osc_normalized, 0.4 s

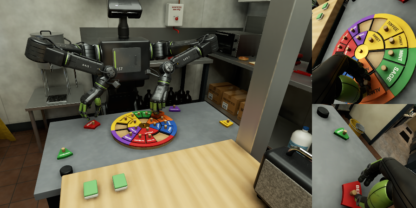R 351 -236 57, 1 -5 -100, 35 -94 6, 24, tips 15 27 124, 24 66 125, 6 66 125, -10 40 66, -21 39 60. L 385 83 51, -8 10 -99, -70 70 13, 3, tips 15 -38 124, 23 -59 125, 6 -52 125, -10 -43 56, -22 -42 51. Base. Camera 1225 -246 522, -84 32 -43, 34 94 3

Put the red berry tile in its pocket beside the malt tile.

[0.012, 0.026, -0.160, 0.000, 0.000, 0.000, 0.71, 0.001, 0.013, 0.000, 0.000, -0.026, 0.000, 0.000, -0.026, 0.000, 0.000, 0.000, 0.000, 0.000, 0.000, 0.000, 0.013, -0.025, -0.042, -0.007, 0.007, 0.014, 1.00, 0.000, 0.000, 0.000, 0.000, 0.000, 0.000, 0.000, 0.000, 0.000, 0.000, 0.000, 0.000, 0.000, 0.000, 0.000, 0.000, 0.000, 0.000]
